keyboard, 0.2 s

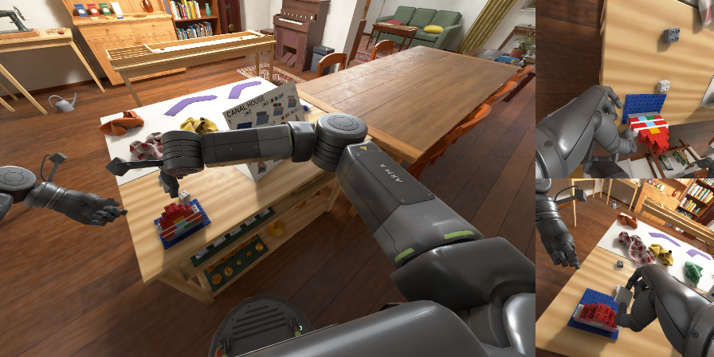R -270 404 313, -25 96 -12, -53 -3 85, 15, tips 17 26 107, 17 67 108, 6 45 64, -10 41 58, -22 41 53. L -429 477 288, 97 25 -3, 24 -95 -18, 28, tips 16 -17 107, 16 -76 108, 6 -43 74, -10 -40 66, -21 -39 60. Base. Head -13 46. Camera 588, 1 75 66, 100 -1 0

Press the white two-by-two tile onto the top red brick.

R> a1 f8 s15 i3 q3 l6 x15
